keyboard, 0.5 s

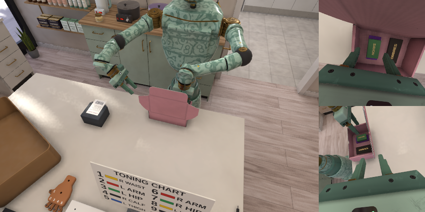R -148 712 737, 67 71 -21, -30 -1 -96, 36. L 115 831 729, -10 97 -21, -94 -2 35, 64. Base. Camera 938, -1 76 65, 100 1 0

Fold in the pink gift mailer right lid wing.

L> d57 r86 s19 k5 e34 j9 x15
